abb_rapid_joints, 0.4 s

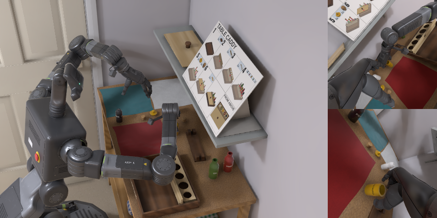R joints 96 38 -74 96 80 -60 -25, 607 -85 63, 36 -9 -93, 25 97 0, 39, tips 15 9 125, 15 83 126, 6 43 74, -10 40 66, -22 39 60. L joints 126 30 -74 108 -88 83 -133, 454 14 244, 0 0 -100, -80 60 0, 96, tips 15 12 123, 21 -106 124, 4 -106 125, -13 -107 122, -28 -104 102. Torso joints 148. Base. Camera -270 -1378 1468, 41 65 -64, 86 -52 2
T_ROB_R: MoveAbsJ [96.2,37.6,-74.4,95.5,79.9,-60.2,-25.0], vmax, fine, tool0;
T_ROB_R: g_MoveTo 38.9;
T_ROB_R: Set_thumb [15.1,9.4,124.6];
T_ROB_R: Set_index [15.4,83.1,125.7];
T_ROB_R: Set_middle [6.0,43.4,74.3];
T_ROB_R: Set_ring [-9.7,40.2,66.1];
T_ROB_R: Set_little [-21.6,38.8,59.7];
T_ROB_L: MoveAbsJ [126.1,30.1,-74.1,108.3,-88.0,83.2,-133.4], vmax, fine, tool0;
T_ROB_L: g_MoveTo 96.0;
T_ROB_L: Set_thumb [15.0,12.0,123.1];
T_ROB_L: Set_index [21.1,-105.6,124.2];
T_ROB_L: Set_middle [4.0,-106.2,125.3];
T_ROB_L: Set_ring [-12.6,-106.9,121.5];
T_ROB_L: Set_little [-28.2,-104.4,102.2];
Set_torso [148.3];
Set_base [0.0,0.0,0.0];

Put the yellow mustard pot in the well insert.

T_ROB_R: g_MoveTo 31.0;
T_ROB_R: Set_thumb [15.1,14.2,124.6];
T_ROB_R: Set_index [15.4,75.5,125.7];
T_ROB_R: Set_middle [6.0,43.7,73.9];
T_ROB_R: Set_little [-20.6,38.8,59.1];
Set_base [0.1,0.0,0.0];
